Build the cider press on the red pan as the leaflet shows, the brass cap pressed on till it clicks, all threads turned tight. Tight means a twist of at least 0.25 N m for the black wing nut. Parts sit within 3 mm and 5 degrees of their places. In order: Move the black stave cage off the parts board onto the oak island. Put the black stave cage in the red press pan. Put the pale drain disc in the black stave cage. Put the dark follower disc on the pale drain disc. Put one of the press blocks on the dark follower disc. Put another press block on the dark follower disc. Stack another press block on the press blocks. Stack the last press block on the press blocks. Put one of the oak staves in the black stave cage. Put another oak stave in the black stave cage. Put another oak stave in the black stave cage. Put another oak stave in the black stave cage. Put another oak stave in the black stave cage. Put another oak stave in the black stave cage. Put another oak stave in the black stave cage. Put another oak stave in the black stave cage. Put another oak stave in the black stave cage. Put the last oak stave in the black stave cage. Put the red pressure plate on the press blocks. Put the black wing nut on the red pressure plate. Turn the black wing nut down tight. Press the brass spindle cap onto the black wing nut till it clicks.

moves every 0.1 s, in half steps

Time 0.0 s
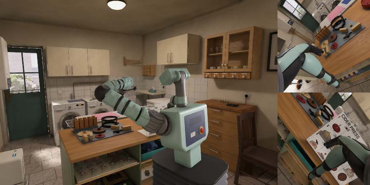C507 R556603611500600499432501574080t513490603i518589604m503590605e637592609 L464560559500600500568500427081t513510603i518411604m503410605e451527473

R500496498 L500498498
R498498498
R488498497498496502500
R470500496494492503500e479504509
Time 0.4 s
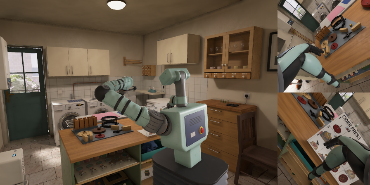C507 R554603610500600498431501572080t513490603i518589604m503590605e636593610 L464560559500600500568500427081t513510603i518411604m503410605e451527473

R450502496489486505500e466500516 L500496496
R430502493487480506500e449502520
R408500491485474508500e433504524
R389498486487470510500e418496526
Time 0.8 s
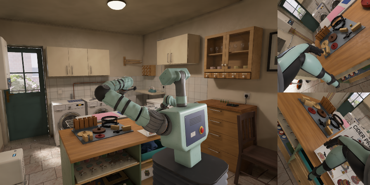C507 R537604609497599487420505559080t513490603i518589604m503590605e625592614 L464560559500600500568500427081t513510603i518411604m503410605e451527473

R373498480490466513500e408484527
R362496475495460511500e398470526
R352496472502458512500e387458518
R350500473513460512500e382446509
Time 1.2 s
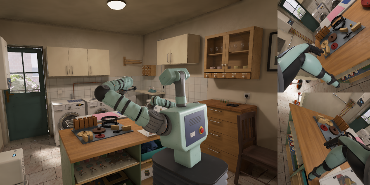C507 R505605604495599484406501533080t513490603i518589604m503590605e602585620 L464560559500600500568500427081t513510603i518411604m503410605e451527473

R358510478521462509500e383434500
R372522492528466503500e389430488
R389532514536472500500e400426479
R410536539543478497500e409422471
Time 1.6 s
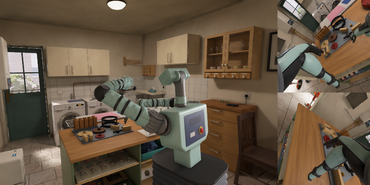C507 R478612606498600506400497509080t513490603i518589604m503590605e577569618 L463560559500600500568500427081t513510603i518411604m503410605e451527473

R427524566549484496500e422426464
R441500585555486499500e432432461
R453474599559488499500e441434458
R461444604558490501500e449434455
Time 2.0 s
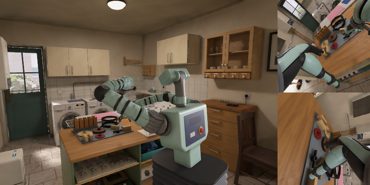C507 R465610627498589545400499498080t513490603i518589604m503590605e562553609 L463560559500600500568500427081t513510603i518411604m503410605e451527473

R467420601558490503500e459444459
R475406588554490503500e468452462
R481404570548492502500e472458462
R486412551540494503500e476466467
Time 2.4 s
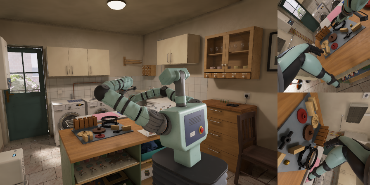C507 R459591646493567574400500490080t513490603i518589604m503590605e555541601 L464560559500600500568500427081t513510603i518411604m503410605e451526472

R492436531528496503500e485482478
R496460518516498502500
R499484506
hold
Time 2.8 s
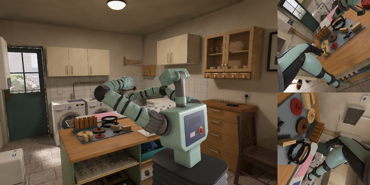C507 R458584649491559580401500489080t513490603i518589604m503590605e554538598 L463560559500600500568500427081t513510603i518411604m503410605e451527473

hold
hold
hold
R504498499
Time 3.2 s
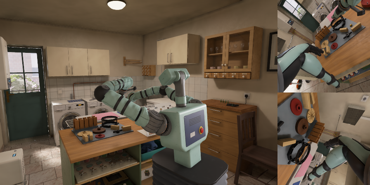C507 R458584649491559580401500489080t513490603i518589604m503590605e554538598 L464560559500600500568500427081t513510603i518411604m503410605e451527473

R506496499
R508494497
hold
hold
hold
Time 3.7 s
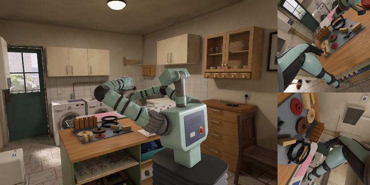C507 R459583649491559580401500489080t513490603i518589604m503590605e554537598 L464560559500600500568500427081t513510603i518411604m503410605e451527473

R488514513t500504501i500496501m500496500 L494504515501506508500t500496501i500504501m500504500
R474530529t500510501i500490501m500490500 L486512534500514516500t500490501i500510501m500510500
R469534534t500511501i500487501m500488500 L478518550500520520500t500489501i500513501m500512500
R474530531502500502500t500513500i500488500m500488500 L473522557499524524500t500488500i500512500m500512500
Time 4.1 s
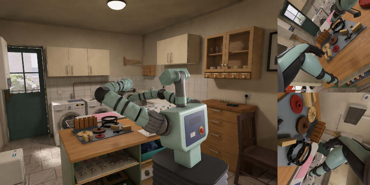C507 R453589654491559580401501489069t513498605i518579606m503581605e548549597 L460563565490600500560506421069t513502605i518421606m503419605e450530478

R490516517t500511500i500489500m500488500 L472524559501526526500t500489500i500511500m500512500
R502502502t500512500i500489500m500488500 L473522557501526526500t500489500i500511500m500512500
Rt500502500i500497500m500495500 L473520555501524526500t500497500i500503500m500505500
Rt500510499i500496499m500498499 L473522557501524526500t500490499i500505499m500502499
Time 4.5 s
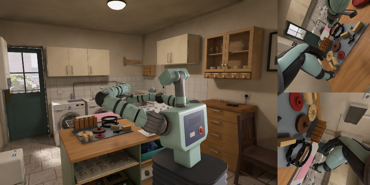C507 R451591657491559580401500489044t513510605i518567606m503568605e545554596 L452568579472596503542515411045t513490605i518433606m503433605e448537487

Rt500501500i500497500m500498500 L472524559501526526500t500499500i500503500m500502500
Rt500504500i500496500m500495500 L470524559502526529500t500496500i500504500m500505500
Rt500502500 L469524559502526529500t500498500
Rt501512498i500493499m500497499 L470524559501526526500t501487498i500508499m500503499
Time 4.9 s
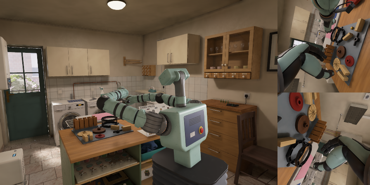C507 R451591657491559580401500489036t513514604i518563605m504564605e545554595 L445574593454588510520521404037t513486604i518437605m504436605e448545495

Rt500501500i500499500m500499500 L471524557501526526500t500499500i500501500m500501500
Rt500507499i500495499m500497500 L471524557501526526500t500501500i500499500
Rt499496501i500503501m500500501 L471524557501526526500
Ri500502500 L471524557502526529500e512528532
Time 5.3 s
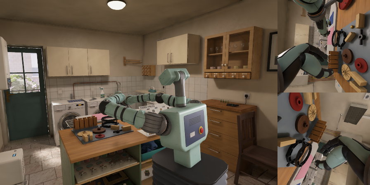C507 R451591657491559580401500489027t513520604i518560605m504562605e545554595 L437580606441578519497522402033t513483604i518438605m504437605e450553502

Rm500501500 L469524559502526529500
Rt500498500i500501500 L469522559501526526500
L469522557501526526500
L469526555501528526500
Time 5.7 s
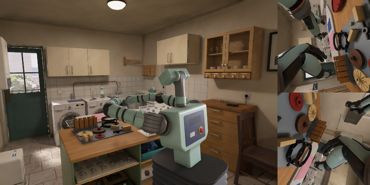C507 R451591657491559580401500489033t512516604i518562605m504562605e545554595 L429585620432566532474518405034t513484604i518438605m504437605e454558510

L471526555501528526500
L471520553501524526500
L476510543503520523500
L484506530504514517500
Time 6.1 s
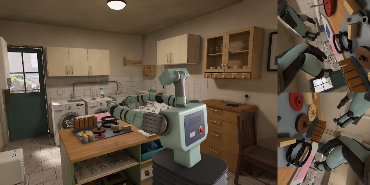C507 R451591657491559580401500489033t512516604i518563605m504562605e545554595 L423590632428553545454511412034t513484604i518438605m504437605e464564522

L492504513503508508500
L500502498
hold
hold
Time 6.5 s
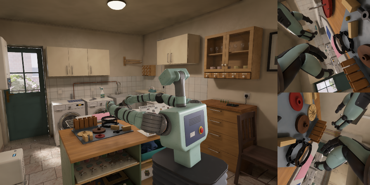C507 R451591657491559580401500489033t512516604i518563605m504562605e545554595 L421591635428550548450511414034t513484604i518438605m504437605e469568527

hold
hold
hold
R507496495
R507496493
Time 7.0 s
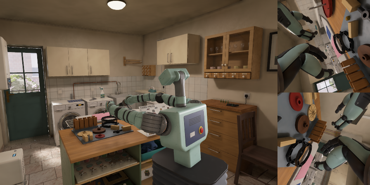C507 R451591657491559580401500489033t512516604i518563605m504562605e545554596 L421591635428550548451511414034t513484604i518438605m504437605e469568527

hold
R507498495
hold
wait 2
L507496493
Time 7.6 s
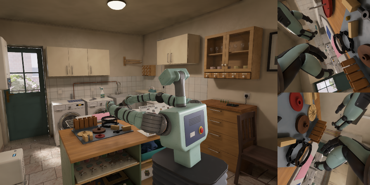C507 R452591657491559580401500489033t512516604i518563605m504562605e546553596 L421591635428550548451511414034t513484604i518438605m504437605e469568527

Le506510503
hold
Le506516503
hold
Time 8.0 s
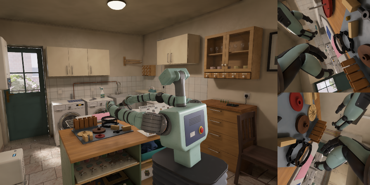C507 R452591657491559580401500489033t512516604i518563605m504562605e546553596 L421591635428550548450511414034t513484604i518438605m504437605e470570527

Le507514505
hold
hold
hold
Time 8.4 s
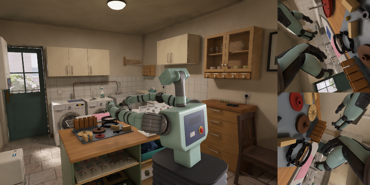C507 R452591657491559580401500489033t512516604i518563605m504562605e546553596 L421591635428550548451511414034t513484604i518438605m504437605e470571527

B501501499
B505505495
B512512489
B521520481
